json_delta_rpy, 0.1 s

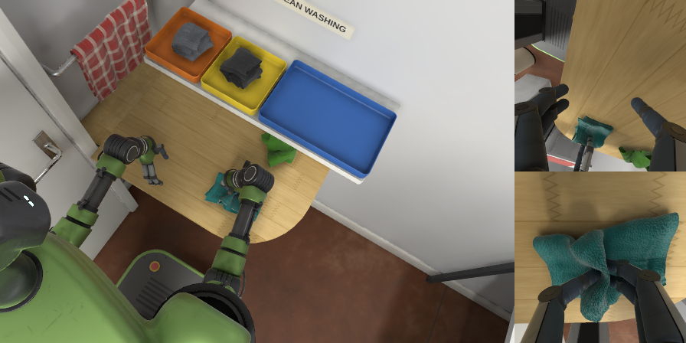R 496 -66 36, 0 -2 -100, 9 -100 2, 0, tips 0 -7 141, 12 10 145, -12 9 144. L 424 193 67, 0 -37 -93, 93 35 -14, 89, tips 0 54 145, 12 -53 147, -12 -53 146. Base. Camera 118 -215 1284, 37 9 -93, 50 -86 11

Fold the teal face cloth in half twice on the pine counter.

{"right": {"position": {"x": -0.9, "y": 0.5, "z": 8.7}}}
